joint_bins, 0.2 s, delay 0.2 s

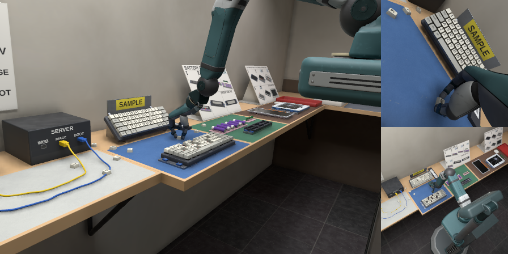R joints 4 62 105 -25 -17, 610 -35 835, 4 -18 -98, 99 17 0, 5, tips 13 33 124, 16 61 125, 6 44 72. Torso joints 770. Camera -23 775 1138, 56 -79 -25, -80 -59 6

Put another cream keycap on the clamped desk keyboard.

131 128 131 124 174 8 128 128 128 128 128 128 128 128 128 128
